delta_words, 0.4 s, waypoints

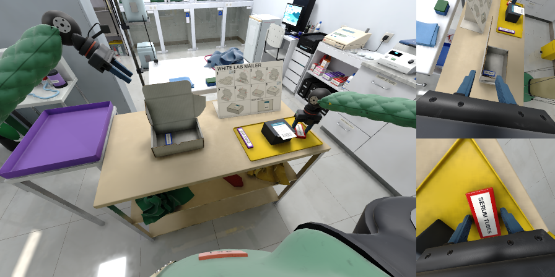R 516 604 619, 0 100 0, 98 0 -19, 64. L -317 281 591, 60 79 15, 24 0 -97, 45. Base. Head -14 47. Camera 1444, 0 74 68, 100 0 0

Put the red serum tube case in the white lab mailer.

R up 1 tipaway 0 close 25 L right 0 B500500500
